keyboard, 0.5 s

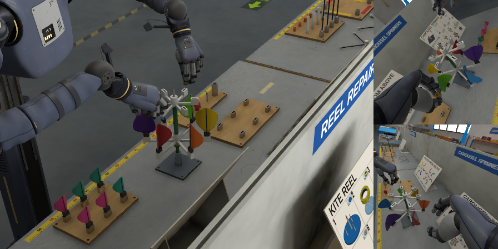R -144 809 1302, -5 91 42, 99 0 12, 32, tips 15 23 124, 24 71 125, 6 71 125, -10 40 66, -21 39 59. L -42 897 1628, 0 100 0, -39 0 92, 8, tips 16 -35 124, 24 -57 126, 6 -58 125, -10 -42 59, -22 -41 53. Base. Camera 1139, -3 55 83, 100 5 0

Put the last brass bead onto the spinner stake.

R> x1 L> a23 r63 s82 e7 x8
